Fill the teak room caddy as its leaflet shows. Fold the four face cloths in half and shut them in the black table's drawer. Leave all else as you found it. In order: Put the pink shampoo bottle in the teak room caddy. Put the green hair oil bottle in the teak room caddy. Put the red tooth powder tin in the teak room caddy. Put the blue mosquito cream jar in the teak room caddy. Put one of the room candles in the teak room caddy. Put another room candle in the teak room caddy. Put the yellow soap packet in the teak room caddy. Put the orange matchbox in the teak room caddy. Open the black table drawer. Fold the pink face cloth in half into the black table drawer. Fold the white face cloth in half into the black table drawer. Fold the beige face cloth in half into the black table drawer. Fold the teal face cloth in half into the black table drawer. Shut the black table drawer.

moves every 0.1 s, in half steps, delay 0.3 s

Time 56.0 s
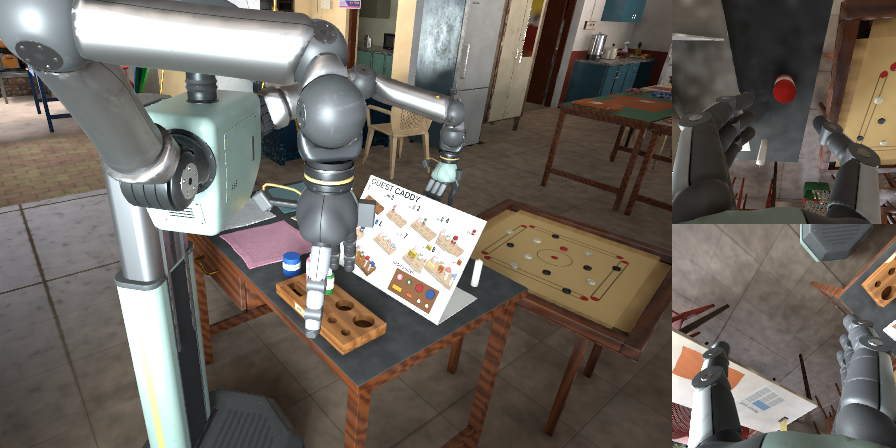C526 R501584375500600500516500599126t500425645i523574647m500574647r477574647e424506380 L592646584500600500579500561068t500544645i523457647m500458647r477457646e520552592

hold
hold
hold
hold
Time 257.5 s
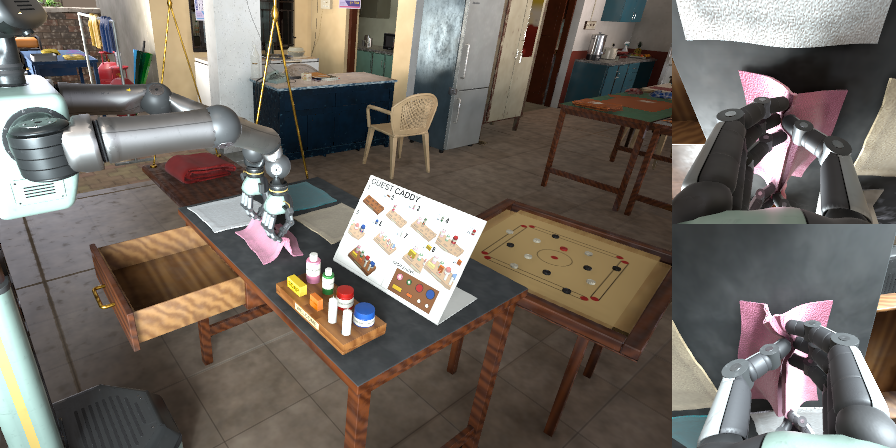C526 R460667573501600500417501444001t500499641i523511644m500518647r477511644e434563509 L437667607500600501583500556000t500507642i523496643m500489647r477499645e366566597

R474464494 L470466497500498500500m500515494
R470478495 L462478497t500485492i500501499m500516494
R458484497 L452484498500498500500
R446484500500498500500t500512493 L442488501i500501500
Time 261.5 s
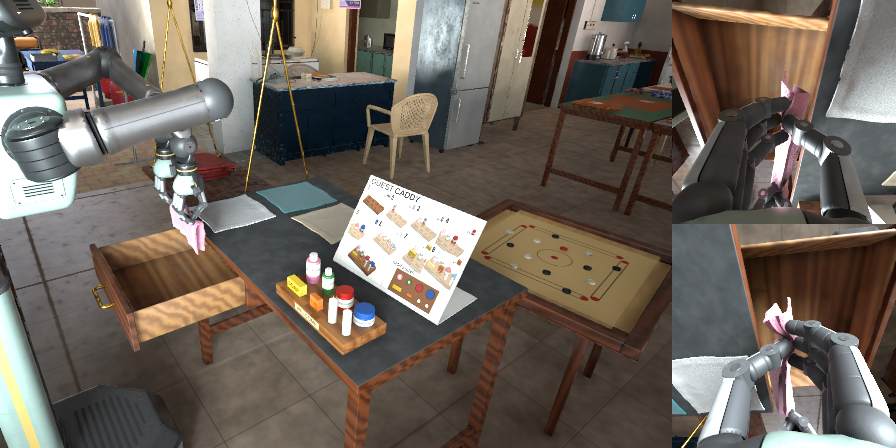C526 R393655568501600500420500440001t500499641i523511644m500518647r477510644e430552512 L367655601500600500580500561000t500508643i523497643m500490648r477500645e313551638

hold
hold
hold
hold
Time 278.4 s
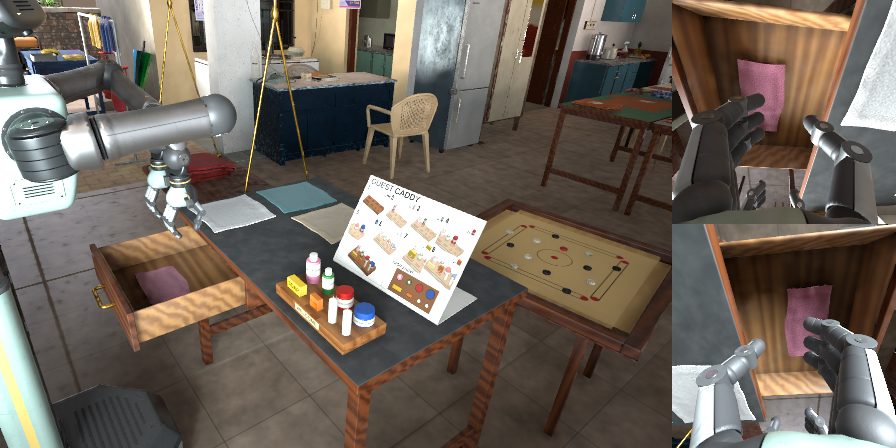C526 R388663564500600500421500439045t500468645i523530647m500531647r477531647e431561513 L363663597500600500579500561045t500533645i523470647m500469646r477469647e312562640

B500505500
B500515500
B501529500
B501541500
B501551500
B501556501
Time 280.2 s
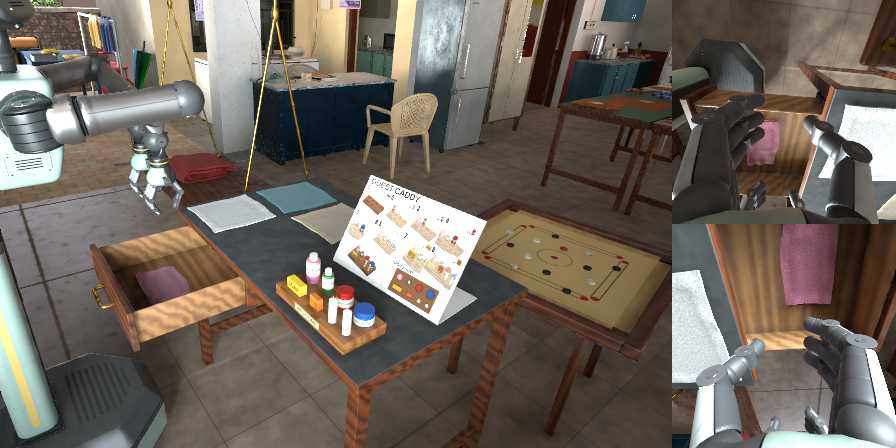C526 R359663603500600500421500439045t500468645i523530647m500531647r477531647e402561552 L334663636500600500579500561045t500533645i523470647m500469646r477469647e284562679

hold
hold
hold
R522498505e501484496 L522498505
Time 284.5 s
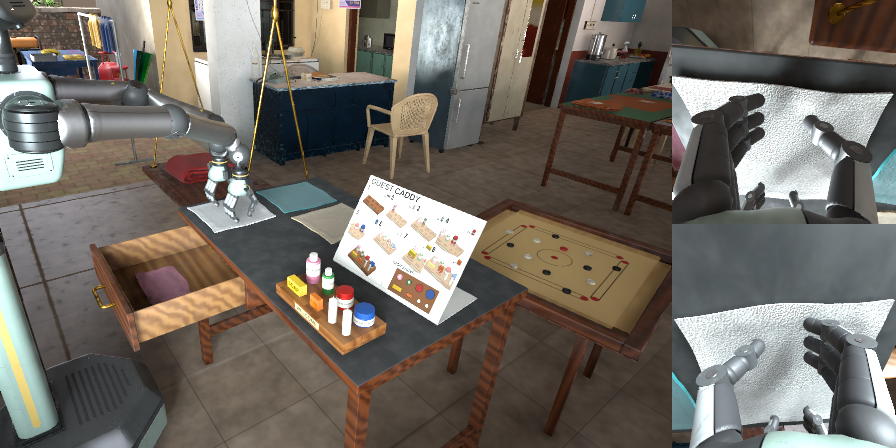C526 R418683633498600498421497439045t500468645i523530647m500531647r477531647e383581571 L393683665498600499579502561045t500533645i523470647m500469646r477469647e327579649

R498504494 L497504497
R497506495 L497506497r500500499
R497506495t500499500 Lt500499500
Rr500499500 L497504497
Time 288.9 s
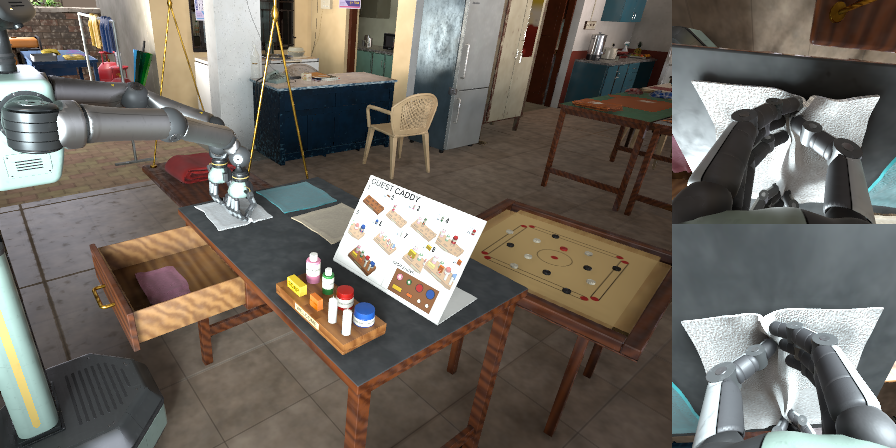C526 R418685633498600499421498439002t500482643i523494642m500502646r477507643e382583572 L393684665498600499579502561004t500517642i523507643m500495645r477501645e328580649

R496504493 Lm500510496
Lr500508496
Rt500517493
Ri500497499
hold
Rr500499500
R496500493 L496500501
R496486493 L496486501
R497468495500502500500 L498468501m500511496
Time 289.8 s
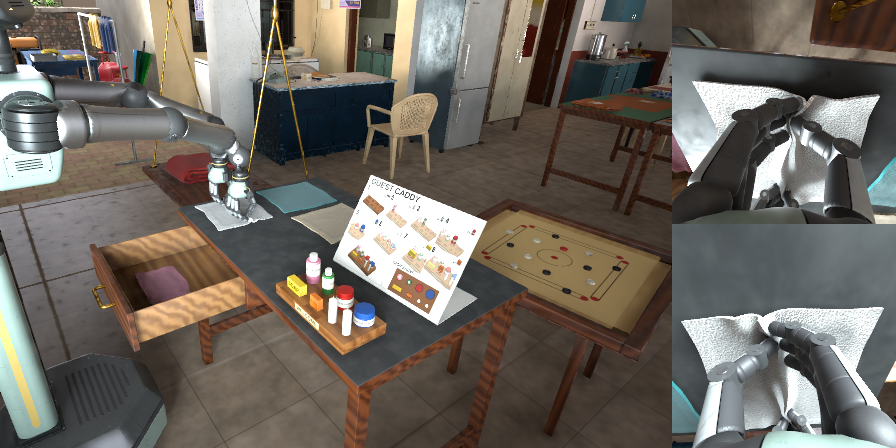C526 R418685633499600499421498439001t500483644i523493643m500502646r477506643e382583572 L393684665498600498580502561003t500517642i523507643m500495645r477501645e328580649

R497448495501502498500 L498448501502498499500t500486495
R494434493t500516493i500498499r500499500 L496434499r500507497
R496430491502500499500 L495430495501500498500t500486494
R496432491 L493430496t500486494m500512495r500508497
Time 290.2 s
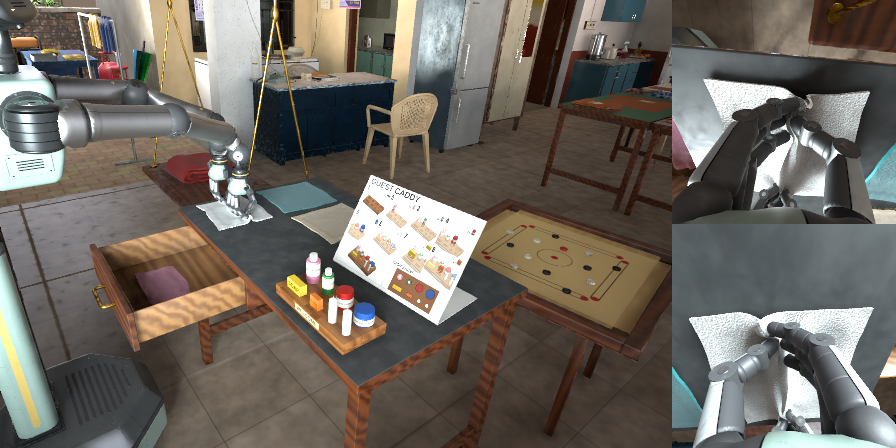C526 R418679633499600499421499439001t500484643i523491642m500503647r477505643e386577570 L393678666498600499579502561003t500516643i523507643m500495646r477503644e326576651

R495430489 L492430492r500508496
R492432486 L491432488t500485494
R491442482 L490444484
R488456478 L488458478e494466502
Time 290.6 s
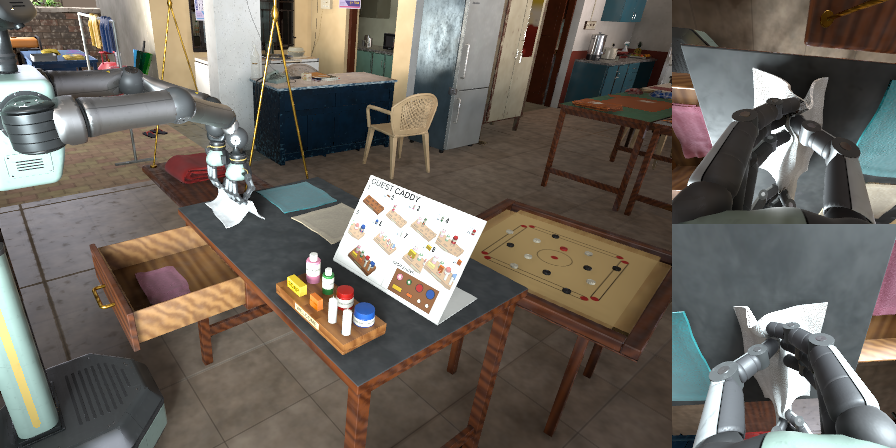C526 R417666632499600500421500439001t500484643i523491642m500503647r477505643e391568566 L392665665500600500579501561003t500516643i523507643m500495646r477503645e323568655

R486472469 L486472471t500485493e492468502
R483480459 L482480461
R480486447 L481486449
R478488440 L478486440
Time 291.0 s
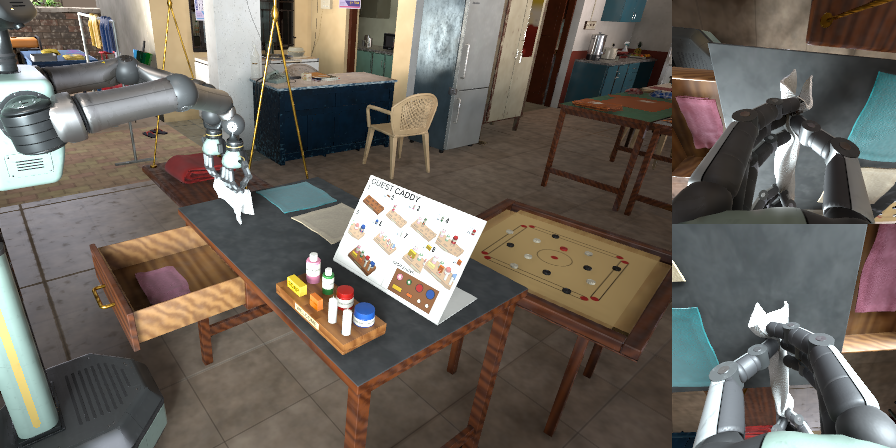C526 R415654629500600500421500439001t500484643i523490642m500503647r477505643e395558561 L390654662500600500579501561003t500516643i523507643m500495647r477503645e320560657

R476490432 L474488432e496478499
R475490428 L474490430e500474494
R475492426 L473492427
R473494428 L473494428
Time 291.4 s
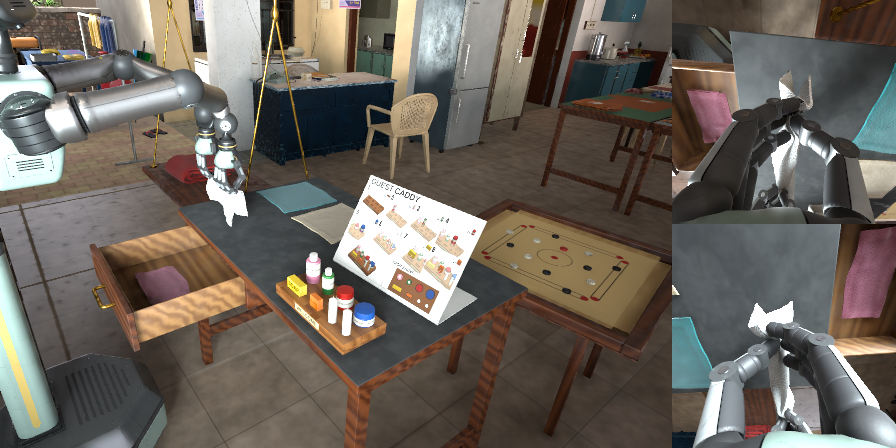C526 R410651616500600500421500439001t500484643i523490642m500503647r477505643e405552545 L386651649499600500579501561003t500516643i523507643m500495647r477503645e317554660

R474498432e518490450 L475496434
R473498437 L473500437
R473502435 L472502433e510494489
R469506429 L469504429e514484482
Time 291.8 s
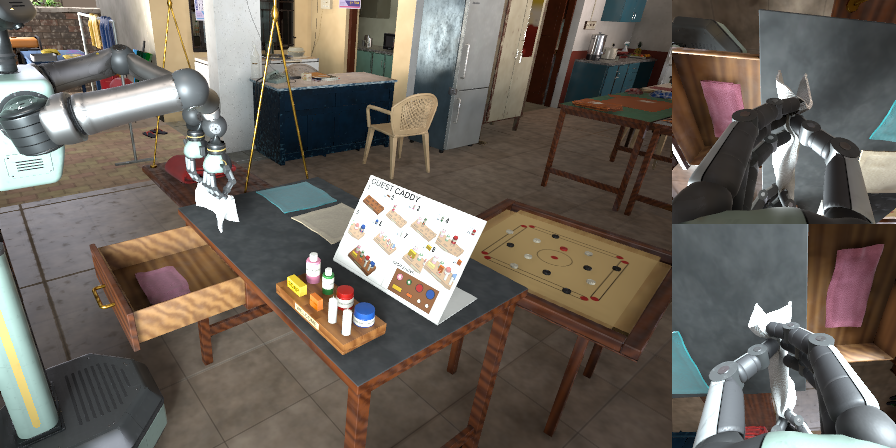C526 R406650602500600501421500439001t500484643i523490642m500503647r477505643e410551534 L381650635499600500579501561003t500516643i523507643m500495647r477503645e316551660

R469506428 L469506428e516490481
R469508428 L469510428
R469514429 L469512429
R470516433 L471516435
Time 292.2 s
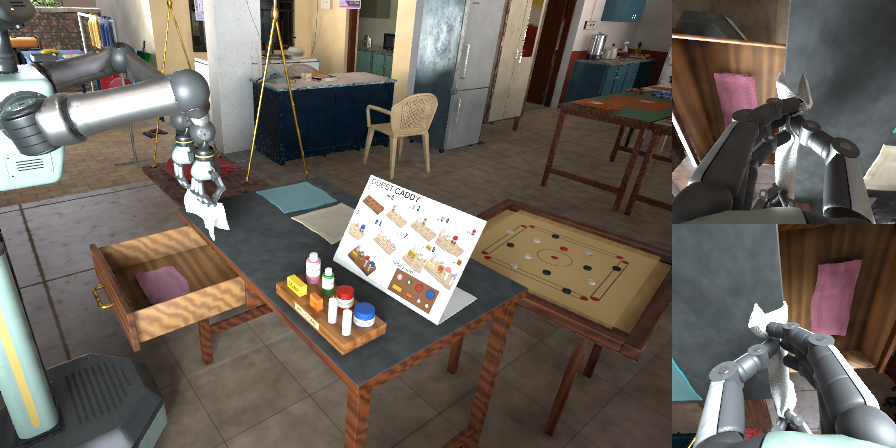C526 R400651588499600501420500439001t500484643i523490642m500503647r477505643e413549522 L375651621499600500579501561003t500516643i523507643m500495647r477504645e318549658

R473518443 L473518443
R477520452 L477520452
R480522464 L483522465
R485526475498500499500 L486526479
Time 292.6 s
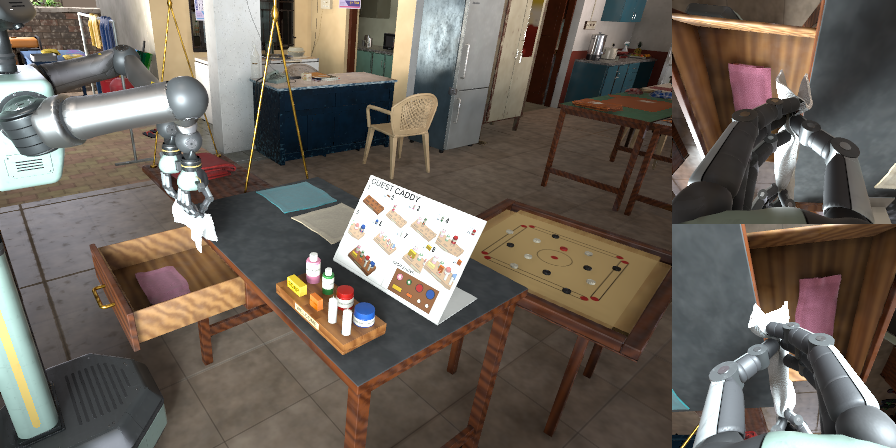C526 R393654571499600501420500440001t500484643i523490642m500503647r477505643e416552508 L368654604499600500579501561003t500516643i523507643m500495647r477504645e323552653

R492536486 L491536490
R495544495e504522509 L493544496
R496552499e505526511 L496552499
R498552499e504530514 L496552501
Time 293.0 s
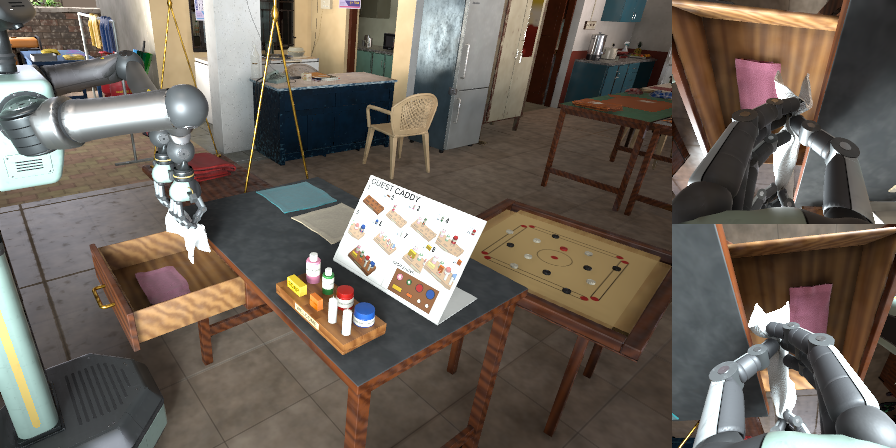C526 R390661565500600500420500440001t500484643i523490642m500503647r477505643e417556505 L366661598499600500579501561003t500516643i523507643m500495647r477504645e326557651

R498544499 L496542501
R496528499 L496528501
R496512501 L494514500e499520504
hold
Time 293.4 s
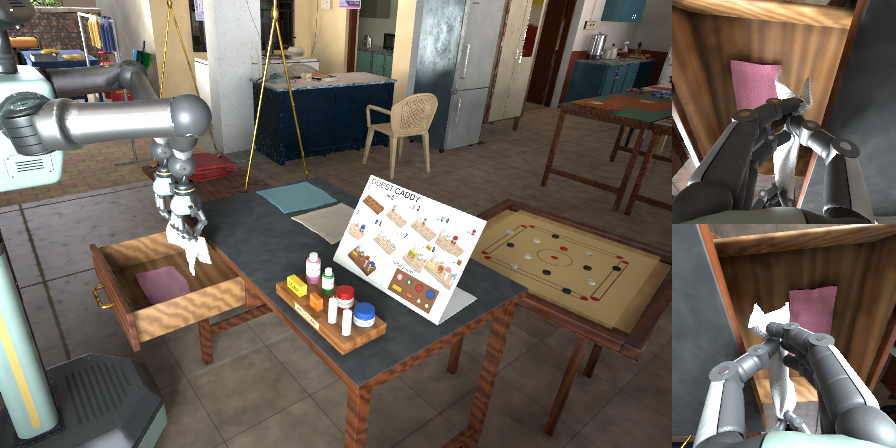C526 R390671565499600499420499440001t500484643i523490642m500503647r477505643e417560508 L365671598499600500579501561003t500516643i523507643m500495647r477504645e327562650

hold
L498500501
hold
hold
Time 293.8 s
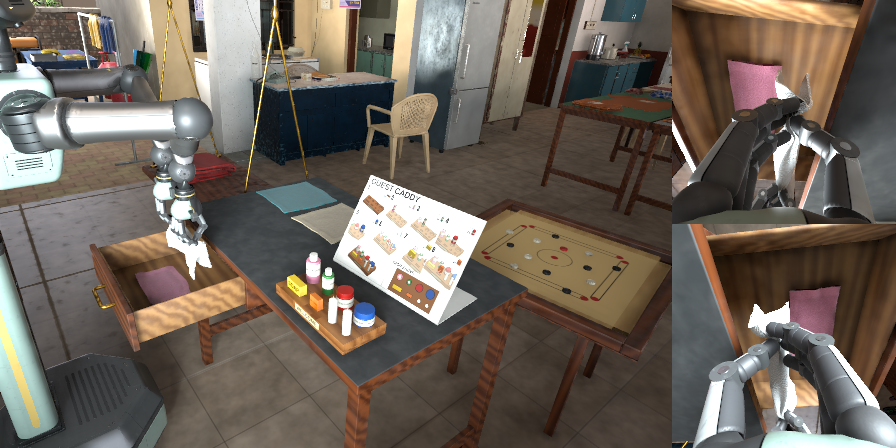C526 R390674565500600500420499440001t500484643i523490642m500503647r477505643e418563509 L365674598499600500579501561003t500516643i523507643m500495647r477504645e327566650

R498498499
hold
hold
hold
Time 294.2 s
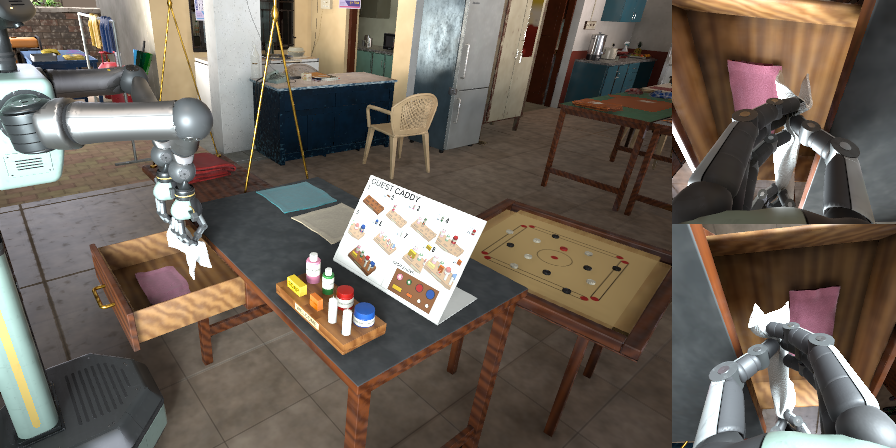C526 R390674565500600500420499440001t500484643i523490642m500503647r477505643e418563509 L365674598499600500579501561003t500516643i523507643m500495647r477504645e327566650

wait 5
R503508505 L503508505
R509518510500498500500 L509518510
R512530513 L511530512501500498500
R511536512 L509536512
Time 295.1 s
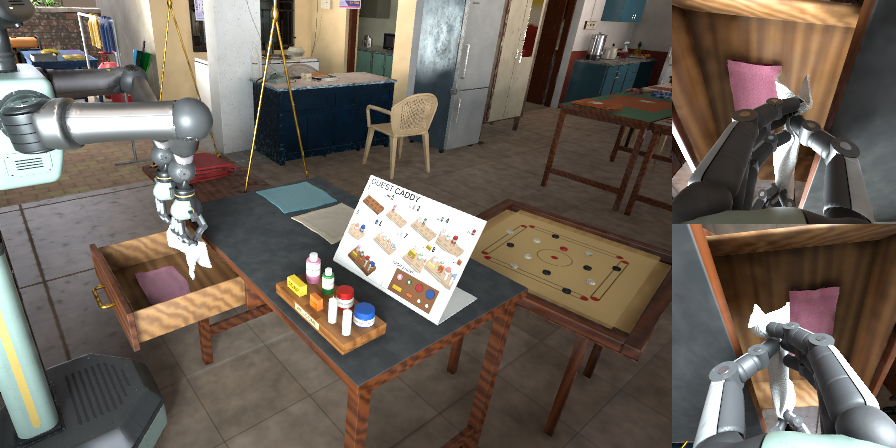C526 R390674565500600500420500440001t500484643i523490642m500503647r477505643e418563509 L366674598499600500579501561003t500516643i523507643m500495647r477504645e327567650

R506540507 L503540505
R498540501 L498540501
R493538496 L491540496
R487532491501498498500 L485532491
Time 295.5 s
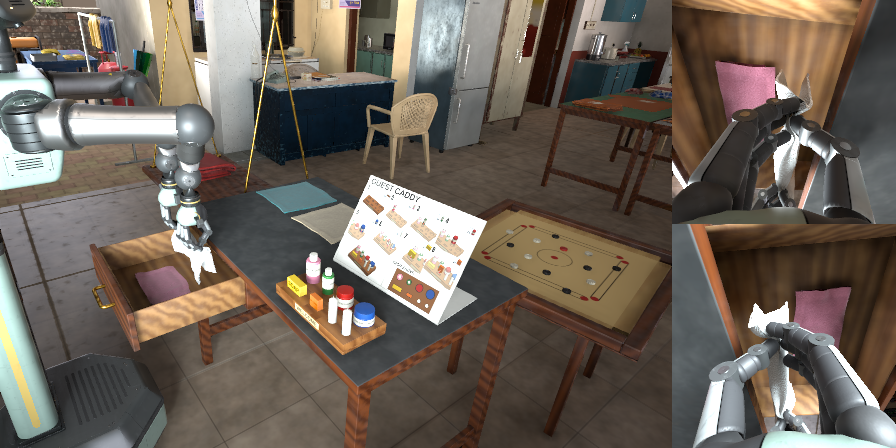C526 R393682568499600499421499439001t500484643i523490642m500503647r477505643e418568512 L368682600500600500579500561003t500516643i523507643m500495647r477504645e328572649

R475528484 L477528483
R467524478 L469524477
R466522474 L464522474
R467522476 L467522478
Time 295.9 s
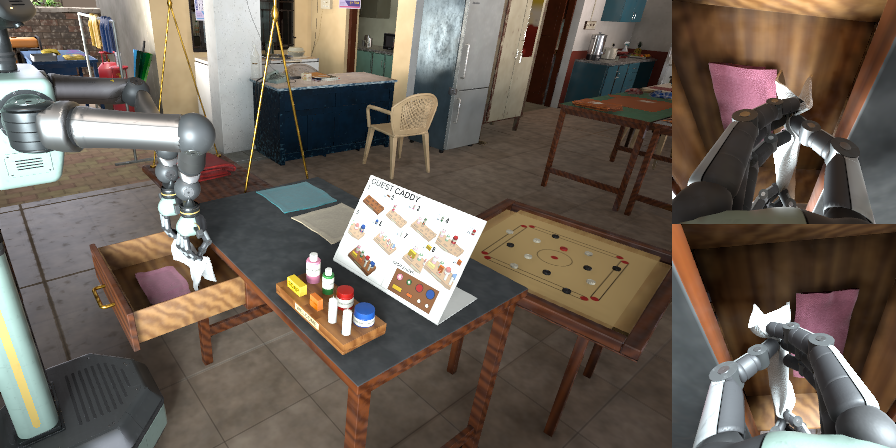C526 R391689567500600500421500438001t500484643i523490642m500503647r477505643e417572513 L366689599500600500579500561003t500516643i523507643m500495647r477504645e328576648

R467524478 L468524479
R470524479e496536486 L468524479e504518493
R472524478e496538485 L470524479e504518493
R469524477 L469524477e502522491
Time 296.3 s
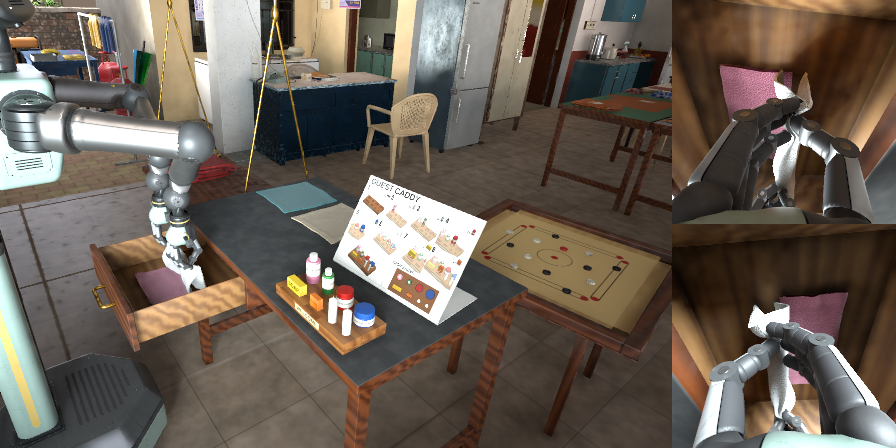C526 R383695561500600500421500439001t500484643i523490642m500503647r477505643e417578511 L358695593500600500579500561003t500516643i523507643m500495647r477504645e329582647

R470524479 L472524478e502520491
R470526479 L470526481
R472528480 L470528481
R472528480e493534489 L472528480
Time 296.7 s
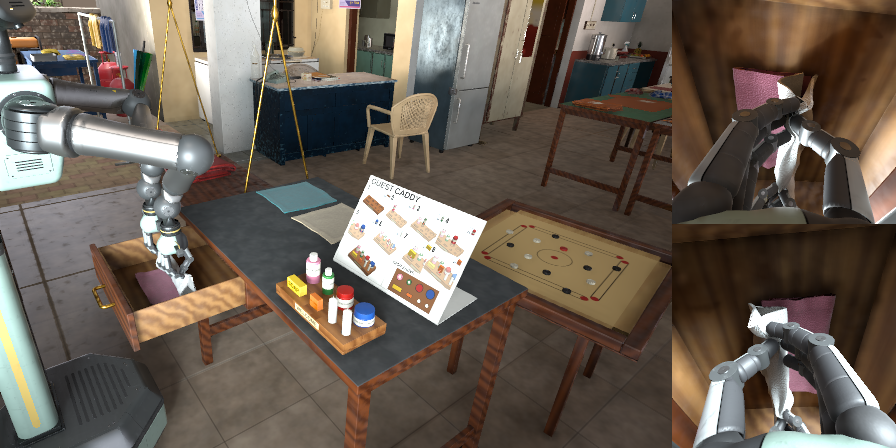C526 R378700556500600500421500439001t500484643i523490642m500503647r477505643e417584509 L353700589500600500579500561003t500516643i523507643m500495647r477504645e329586645

R472528478e491542480 L472528480
R472526478e491538482 L472526480
R472526478 L470526479
R472526478 L472526480
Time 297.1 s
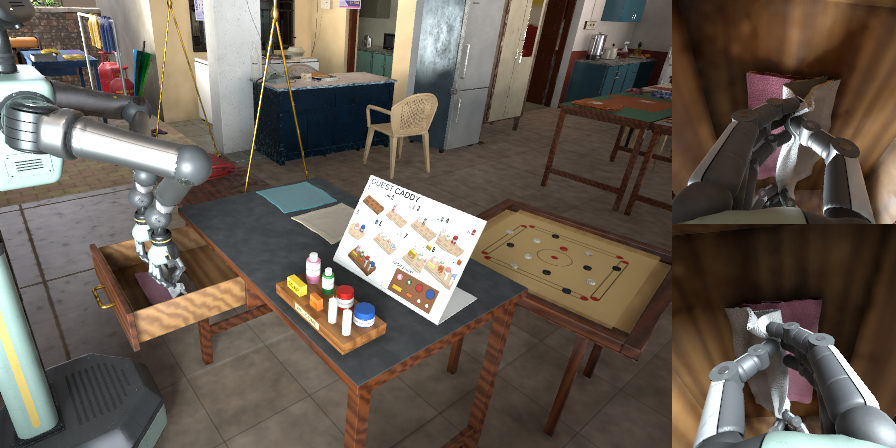C526 R372707552500600500421500439001t500484643i523490642m500503647r477505643e415590508 L347707585500600500579500561003t500516643i523507643m500495647r477504645e330591643

R472524480 L473524482
R475520484 L475520484
R480514487 L480516487
R485510489 L485510491
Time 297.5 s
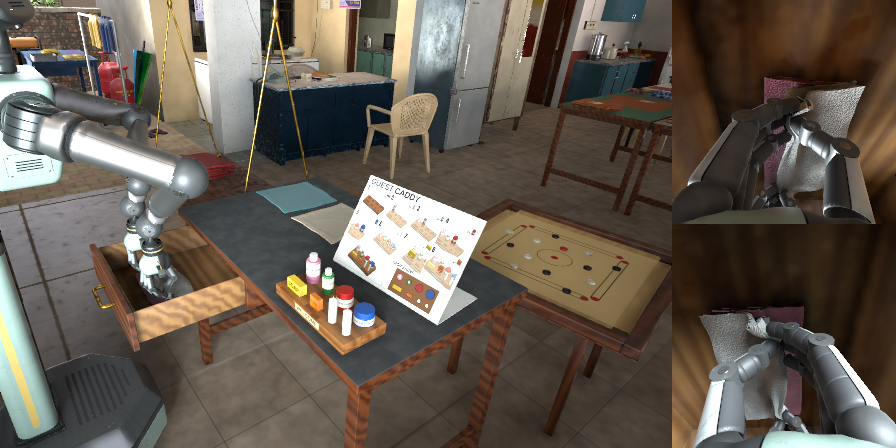C526 R366713547500600500421500439001t500484643i523490642m500503647r477505643e413599505 L341713580500600500579500561003t500516643i523507643m500495647r477504645e329598639

L490504494
hold
R498498501
L497500503500498500500
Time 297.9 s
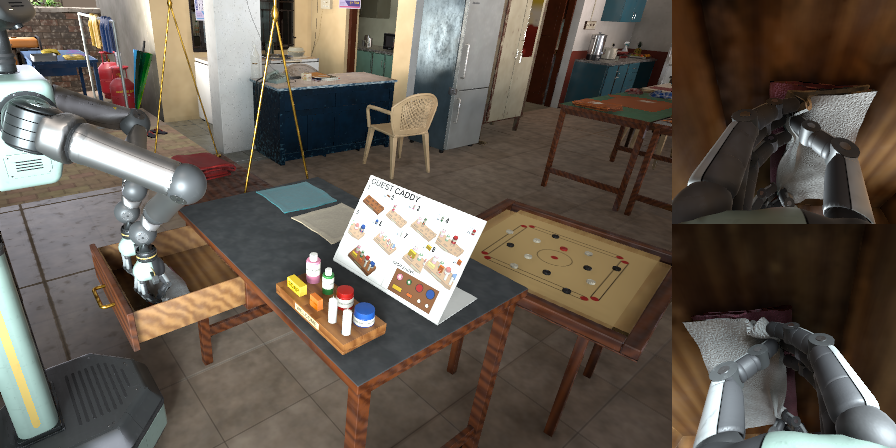C526 R363716545500600500421500439001t500485643i523490642m500503647r477505643e412601505 L338716577500600500579500561003t500516643i523507643m500495647r477504645e329601638

hold
L498498501
hold
R499500502
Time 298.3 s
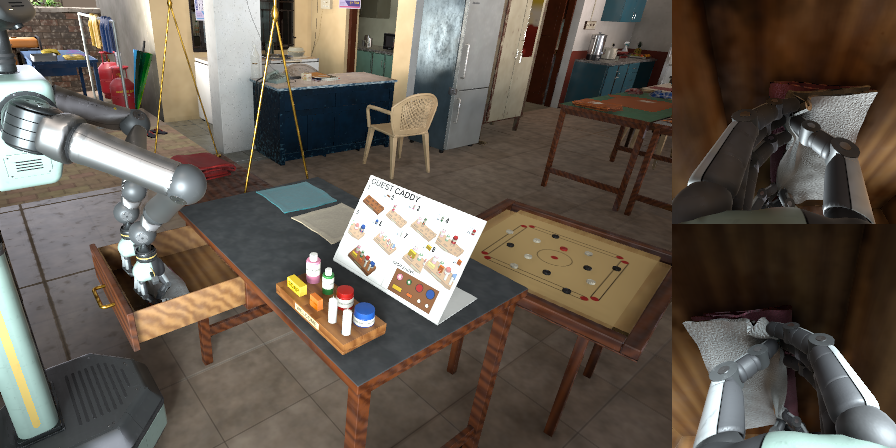C526 R363716545500600500421500439001t500485643i523490642m500503647r477505643e412601505 L338716577500600500579500561003t500516643i523507643m500495647r477504645e329601638

R499500504
hold
R499498502
hold
hold
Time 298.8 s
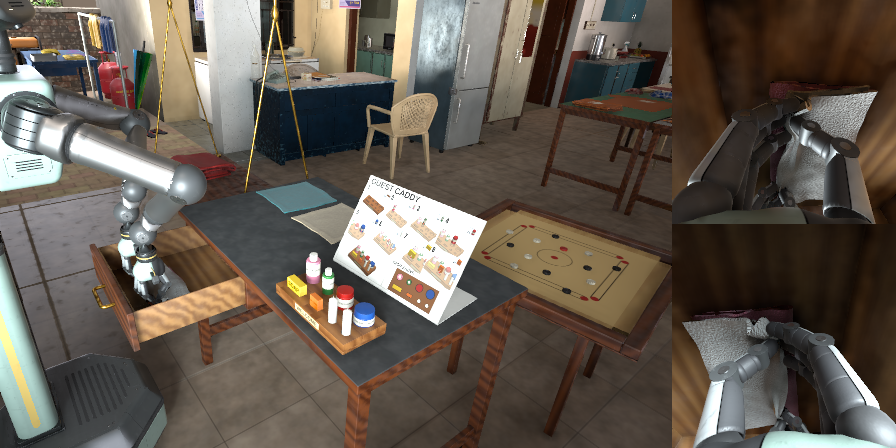C526 R363716545500600500421500439001t500485643i523490642m500503647r477505643e412601505 L338716577500600500579500561003t500516643i523507643m500495647r477504644e329601638

R498498499 L496500499r500506497
Rt500510496i500508502m500494496r500504501 Lt500491496i500494501m500505497r500498499
R495498497t500498500i500520504m500510499r500513503 L495498497t500502500i500484503m500491500r500484502
R495496495t500490501i500531504m500520499r500519503 L493496498t500510502i500471504m500485500r500479502
R494496493t500487502i500523502m500520499r500516502 L493496498t500512502i500475503m500482500r500474502
R495496495i500518501m500514500e497506490 L495498497500502500500t500510502i500480501m500486500r500482501
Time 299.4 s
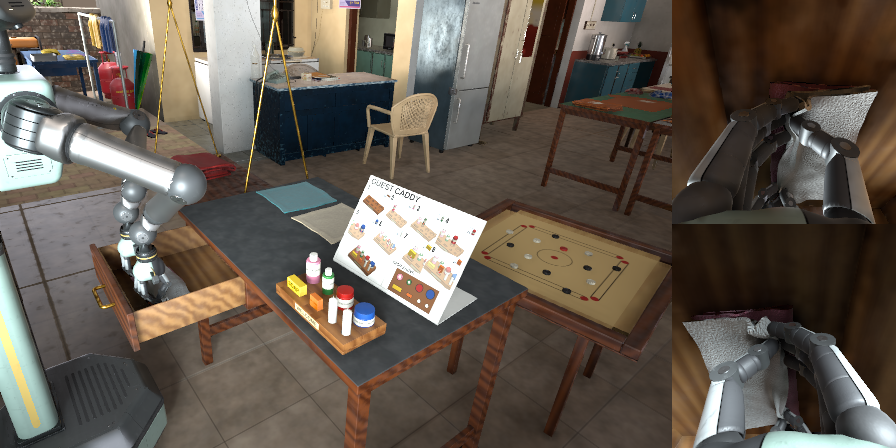C526 R363716545500600500421500439003t500486643i523498644m500506647r477509644e412601505 L338716577500600500579500561005t500515643i523502644m500493646r477500645e329601638

R493498498i500509501m500506500e496510486 L495498497t500505501i500491500m500492500r500490500
R493498498t500498500e495510489 L495498497m500497500r500497500
R495498497e498506492 L495498497
Re499502496 L496498499
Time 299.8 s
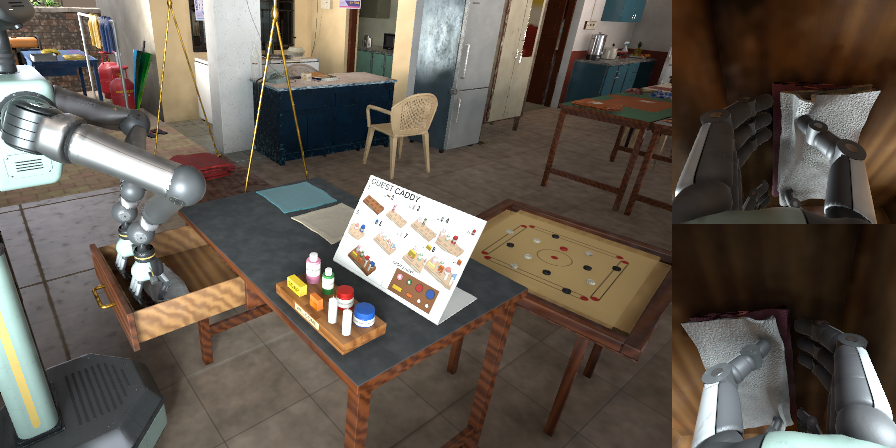C526 R362715544500600500421500439032t500475645i523522646m500524646r477524646e412602504 L337715577500600500580500561031t500526645i523477646m500476646r477476647e329601637

R498498499
hold
hold
R498498501
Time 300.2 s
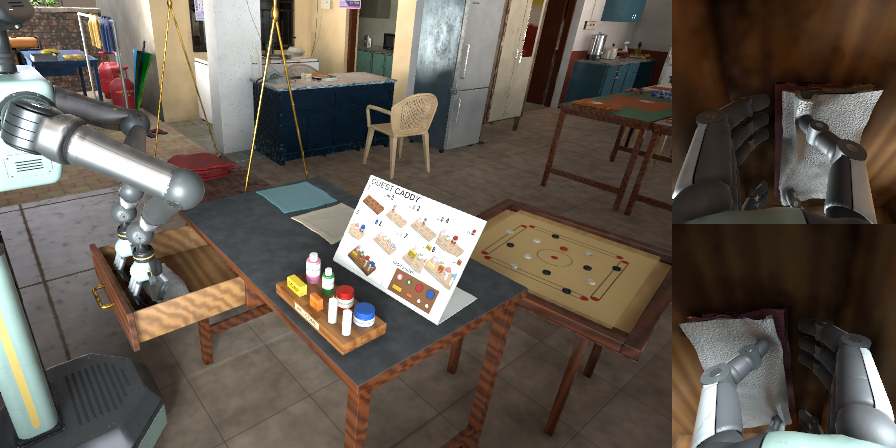C526 R361715544500600500421500439034t500474645i523525647m500525646r477525646e411603502 L336715576500600500580500561034t500526645i523475646m500475647r477475647e329601637

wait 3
L501500502
hold
hold
L498498501
hold
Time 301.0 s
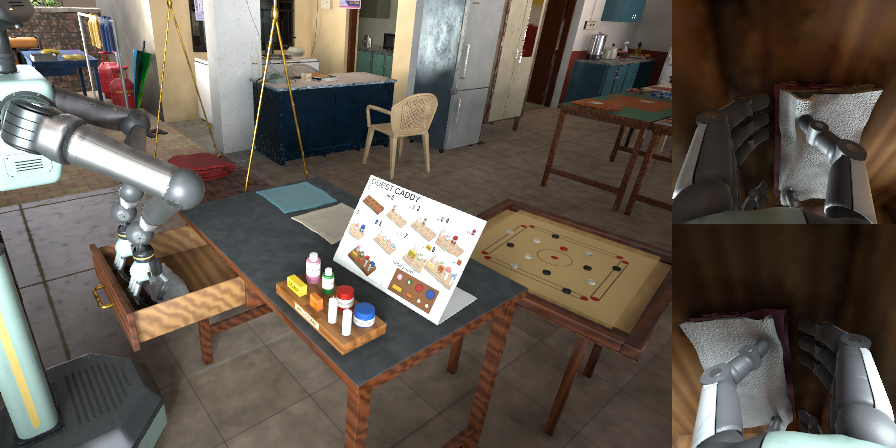C526 R361715544500600500421500439034t500474645i523525647m500525646r477525646e411603502 L336715576500600500580500561034t500526645i523475646m500475647r477475647e329601637

hold
hold
R498478501t500498500i500502500m500502500r500502500 L498478501t500502500i500498500m500499500r500498500
R499454502t500494500i500506500m500506500r500506500 L501456502t500505500i500495500m500495500r500495500
R504436507t500491500i500509500m500509500r500509500 L503436503499500498500t500508500i500492500m500492500r500492500
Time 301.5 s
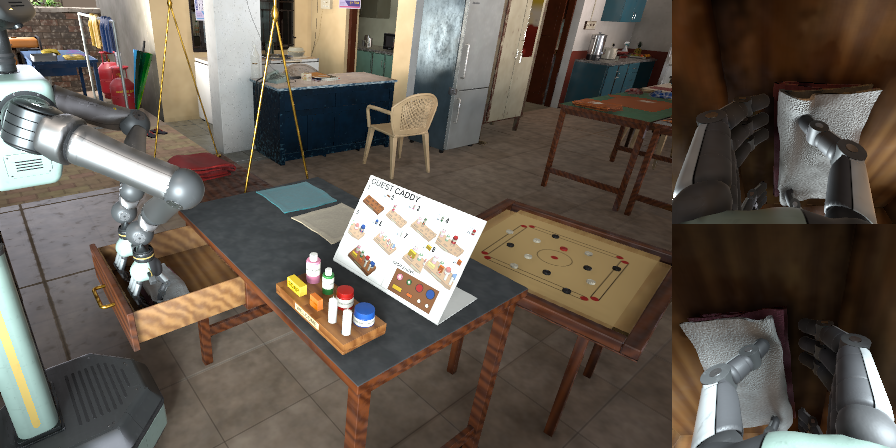C526 R361715544500600500421500439034t500474645i523525647m500525646r477525646e411603502 L336715576500600500580500561034t500526645i523475646m500475647r477475647e329601637

R509428510t500489500i500511500m500510500r500511500 L508426506t500511500i500490500m500490500r500490500e509446518
R517424516t500488500i500511500m500511500r500511500 L516424512t500512500i500489500m500489500r500489500
R524426521t500489500i500510500m500510500r500510500 L524428521t500511500i500489500m500489500r500489500
R529428525 L531430525
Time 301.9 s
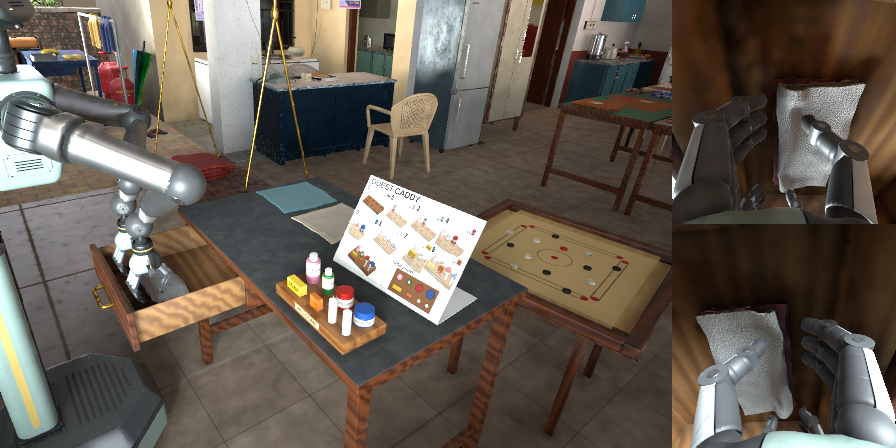C526 R362707544500600500421500439043t500469645i523530647m500530646r477530647e413599502 L337707577500600500579500561042t500530645i523471646m500471647r477471647e330596640

R534430528t500496500 L534430528i500496500m500496500
R534432528 L534430528
R534430528e506440509 L534430526
R532430529e506426515 L534430526
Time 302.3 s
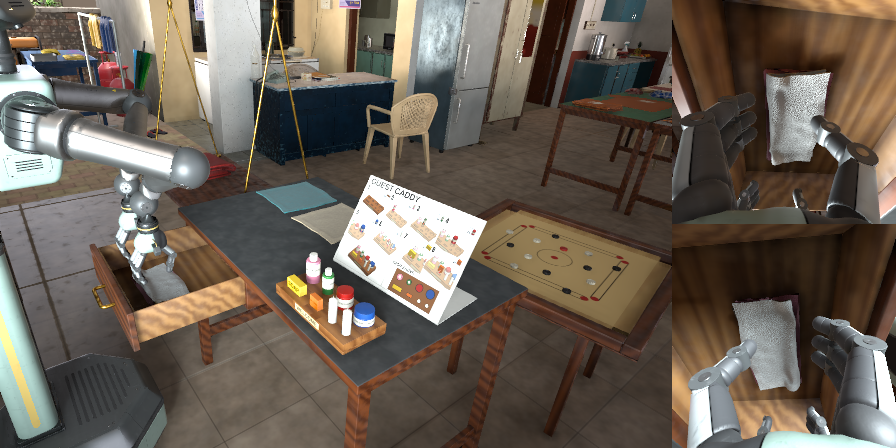C526 R368689549500600501421500439068t500457645i523542647m500542646r477542647e417586502 L344689582501600500579499561067t500543645i523458647m500458647r477458647e330581645

R532432527e503430510 L532434527
R530438527e501444504 L529438525e489450513
R527444524498502501500e499446504 L527444524e489456513
R522458519e498448507 L523456517e492468510
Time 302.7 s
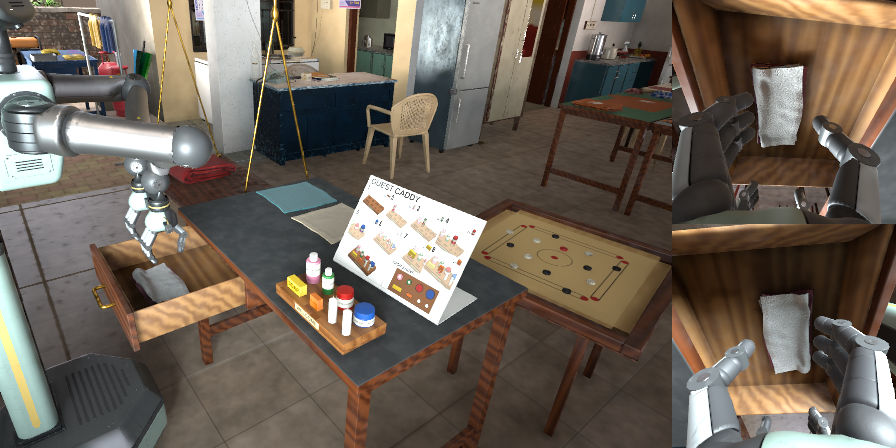C526 R375676554500600500421500438069t500456645i523543647m500543646r477543646e418575503 L350676587501600500580499561069t500544645i523457647m500457647r477457647e329572649

R514472513500500500500e497466505 L514472513e493480506
R506484507 L506484509
R501494502
hold
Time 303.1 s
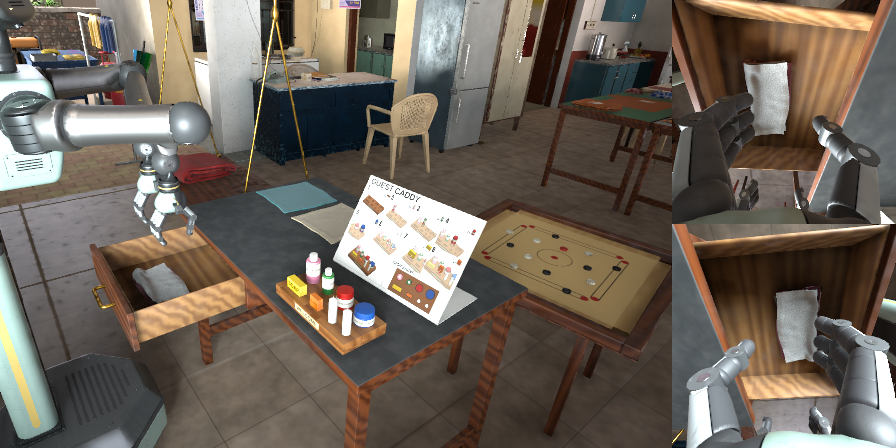C526 R382664560500600500421500439069t500456645i523543647m500543646r477543646e418561504 L357664592500600500580500561069t500544645i523457647m500457647r477457647e326561651

L498500499
hold
hold
B502496500
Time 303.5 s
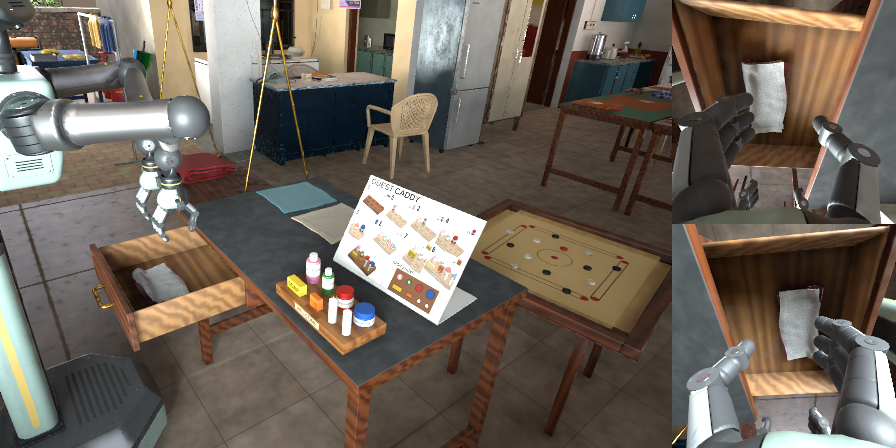C526 R383663560500600500421500439069t500456645i523543647m500543646r477543646e418560504 L358662593500600500579500561069t500544645i523457647m500457647r477457647e326561652

B507486500
B514472500
B520460500
B522455500
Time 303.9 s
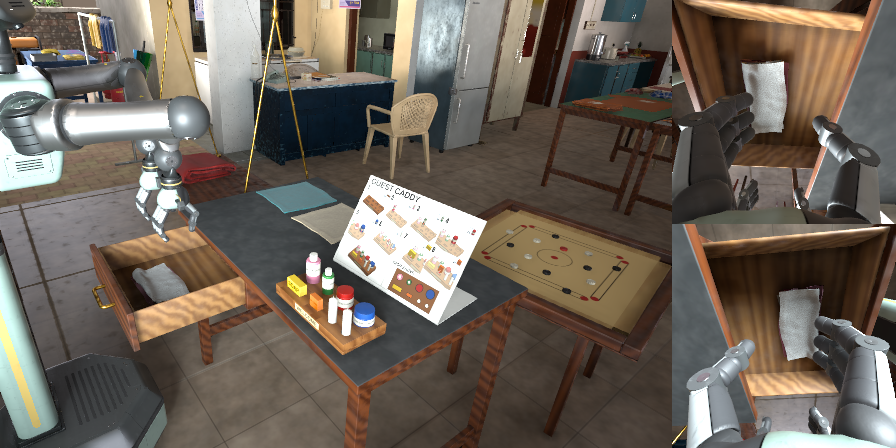C526 R383663560500600500421500439069t500456645i523543647m500543646r477543646e418561504 L358663593501600500579499561069t500544645i523457647m500457647r477457647e326561651

B521456500
B517465499
B510479500
hold
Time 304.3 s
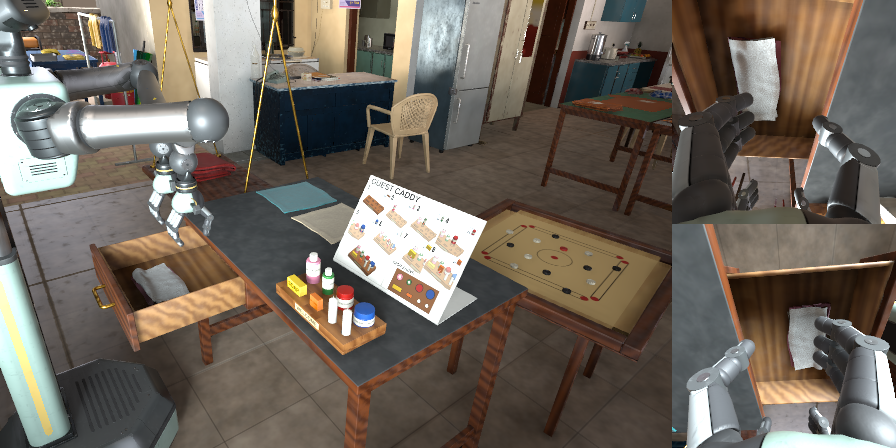C526 R399663553500600500421500439069t500456645i523543647m500543646r477543646e434561496 L374663585500600500579500561069t500544645i523457647m500457647r477457647e342561643

hold
hold
hold
hold
